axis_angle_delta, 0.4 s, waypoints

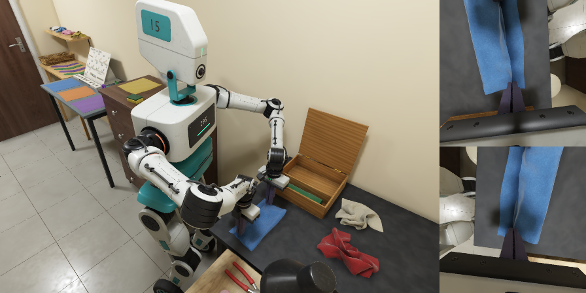R 353 -102 24, 0 0 -100, 95 -30 0, 2. L 415 103 26, 0 0 -100, -95 30 0, 2. Base. Camera 543 -703 883, -35 74 -58, 91 42 0

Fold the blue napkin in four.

right position: 0.5 -0.2 -0.8; rotation: -0.10 0.92 0.38 0.7; gripper: 0.0
left position: 0.5 -0.2 -0.8; rotation: -0.87 -0.42 0.25 0.2; gripper: 0.0
base: 0.0 0.0 0.0
